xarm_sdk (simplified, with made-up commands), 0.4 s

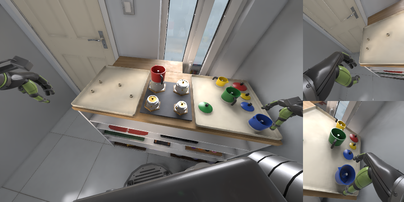R 220 -605 91, 0 0 -100, 81 -58 0, 96, tips 15 -11 123, 24 104 125, 6 105 125, -10 40 66, -21 39 60. L 444 333 205, 1 -1 -100, -99 -17 -1, 31, tips 16 -24 124, 23 -69 125, 6 -70 125, -10 -40 66, -21 -39 59. Base. Camera 95 -16 502, 62 -13 -77, -20 -98 0
right.set_servo_cartesian([220.4, -604.7, 90.8, 180.0, 0.0, 54.3])
right.set_gripper_position(850)
right.move_thumb(15.1, -11.3, 123.2)
right.move_index(24.1, 104.3, 124.8)
right.move_middle(6.3, 104.6, 125.4)
right.move_ring(-9.6, 39.8, 65.8)
right.move_little(-21.5, 38.6, 59.9)
left.set_servo_cartesian([444.2, 333.5, 204.8, -179.6, -0.8, -80.4])
left.set_gripper_position(270)
left.move_thumb(15.5, -23.8, 124.0)
left.move_index(23.5, -69.0, 125.4)
left.move_middle(6.2, -69.6, 125.1)
left.move_ring(-9.7, -40.4, 65.7)
left.move_little(-20.9, -38.8, 59.4)
base.move(0.0, 0.0, 0.0)

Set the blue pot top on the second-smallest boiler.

right.set_servo_cartesian([221.9, -602.3, 84.7, 180.0, 0.0, 54.3])
right.move_thumb(15.1, -4.8, 123.7)
right.move_index(24.1, 98.9, 125.4)
right.move_middle(6.3, 100.2, 125.3)
right.move_ring(-9.7, 39.8, 65.5)
right.move_little(-21.3, 38.6, 59.9)
left.set_servo_cartesian([444.3, 333.6, 204.8, -179.7, -0.8, -80.4])
left.set_gripper_position(269)
left.move_thumb(15.5, -23.9, 124.0)
left.move_index(23.5, -68.9, 125.4)
left.move_ring(-9.8, -40.0, 65.3)
left.move_little(-20.6, -38.8, 59.4)
base.move(0.0, -0.1, 0.0)
